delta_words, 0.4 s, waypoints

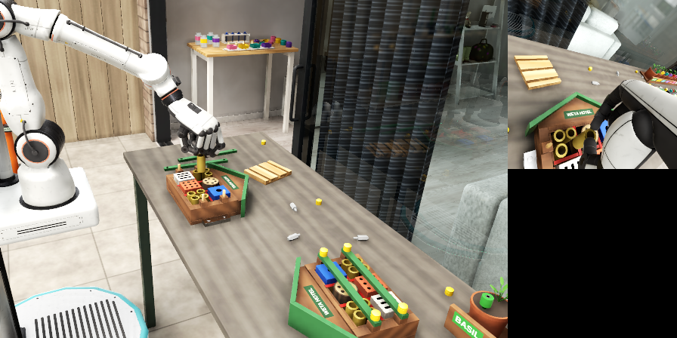R -137 590 1269, -1 100 2, 96 1 -27, 7, tips 25 46 155, 25 85 157, 9 64 89, -14 60 80, -31 59 72. Base. Camera 720, 2 44 90, 100 -4 0

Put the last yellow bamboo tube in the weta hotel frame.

R left 5 down 20 near 2 cw 2 tipright 1 close 7t499507497i501494497m500500500r500500500l501499500 B500500500
